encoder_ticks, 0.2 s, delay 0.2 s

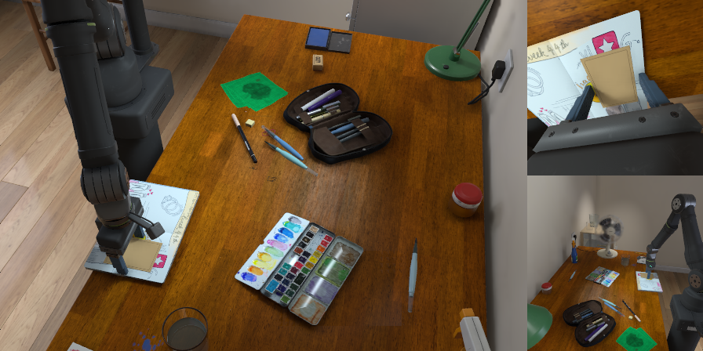R joints -30 43 104 1 33 -64, 415 227 22, 0 1 -100, 100 6 0, 82. Camera 884 644 903, -64 -17 -75, -27 96 1
1710,2536,3236,2055,2419,1315,82

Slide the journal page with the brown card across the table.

1710,2504,3250,2048,2432,1320,54
